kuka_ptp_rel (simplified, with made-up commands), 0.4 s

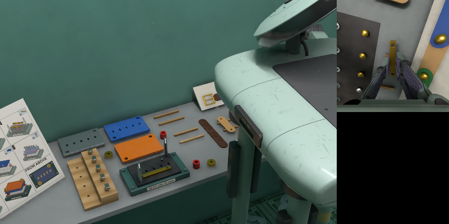R joints 69 93 -89 55 -82 95 -124, 723 -420 806, -1 10 -99, 94 35 2, 13. Torso joints 594. Base. Camera -632 519 1774, 80 -21 -57, -29 -96 -5

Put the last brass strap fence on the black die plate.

PTP_REL {A1 1.96, A2 1.80, A3 1.23, A4 4.93, A5 1.30, A6 1.42, A7 3.77}
GRIP(6.4)
